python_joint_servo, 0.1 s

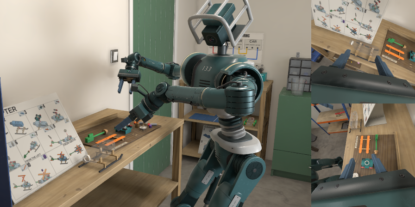R joints 4 79 11 120 -69 69 -32, 407 -287 1077, 36 61 -71, 87 -49 1, 50. L joints 98 63 -100 128 -127 46 52, 492 156 1044, 67 -39 -63, -49 -87 1, 74. Torso joints 409. Base. Camera 693 1364 1423, -25 -94 -24, -97 26 2
right.servo_j([0.070, 1.381, 0.190, 2.090, -1.208, 1.210, -0.565])
right.gripper.move(0.050)
left.servo_j([1.703, 1.106, -1.751, 2.235, -2.209, 0.808, 0.902])
left.gripper.move(0.074)
torso.move(0.409)
base.move(0.000, 0.000, 0.000)

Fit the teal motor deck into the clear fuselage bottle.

right.servo_j([-0.037, 1.294, 0.208, 2.100, -1.305, 1.187, -0.608])
right.gripper.move(0.040)
